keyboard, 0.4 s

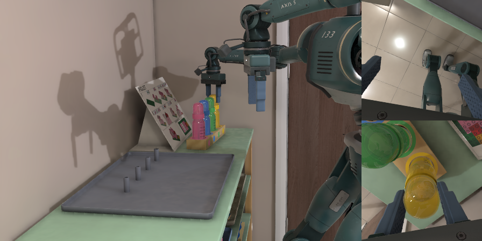R 141 302 2088, -1 100 0, -72 0 69, 43. L 184 176 1140, 0 100 0, -1 0 100, 110. Base. Camera 468, -1 19 98, 100 3 0

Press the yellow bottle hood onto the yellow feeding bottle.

R> a1 r1 x7
